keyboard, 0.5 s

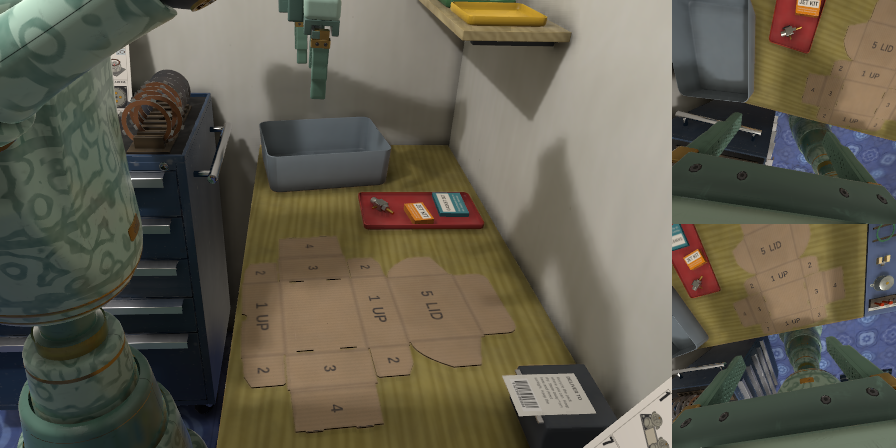R -21 234 807, -5 100 7, 6 8 -100, 110. L -66 294 1187, 0 100 0, 10 0 -100, 110. Base. Camera 1507, 2 52 85, 100 -3 0

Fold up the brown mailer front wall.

R> a24 f35 w56 i16 e14 j15
